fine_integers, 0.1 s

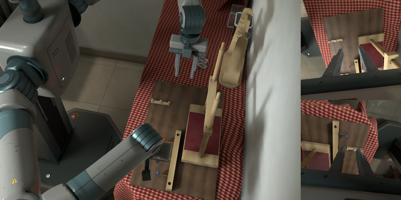R 515 -268 154, -1 26 -97, -100 -3 0, 33. L 568 83 222, 0 -5 -100, 100 2 0, 48. Base. Camera 616 -713 1113, -13 58 -80, 97 22 0
51464,-26812,15431,-21146,20528,2760,3314,56827,8257,22230,21710,22225,-539,4787,0,0,0

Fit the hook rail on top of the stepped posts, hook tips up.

51946,-25474,15124,-21157,20534,2758,3314,57963,13933,19357,21771,22288,-466,4787,-9,-11,-4
